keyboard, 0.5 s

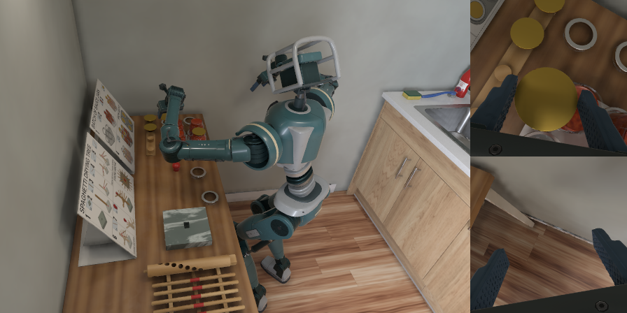R 212 848 1682, -40 85 33, 66 2 75, 88. L -235 915 1432, -27 83 48, 87 0 49, 64. Base. Camera 1082, 6 62 78, 99 -10 0

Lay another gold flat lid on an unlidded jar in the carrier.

L> d114 f3 w9 e5 x3
